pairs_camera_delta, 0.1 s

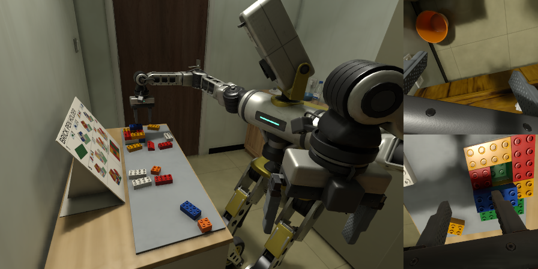R -297 -73 1087, -7 90 43, -91 11 -39, 55. L 161 141 322, -6 90 44, 99 10 -6, 110. Base. Camera 1331, 6 -90 -43

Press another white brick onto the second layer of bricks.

R: position x=+40 y=+14 z=+5 rotation rx=-0.1 ry=+0.1 rz=-0.4 grip=-11 | L: position x=+0 y=+0 z=+0
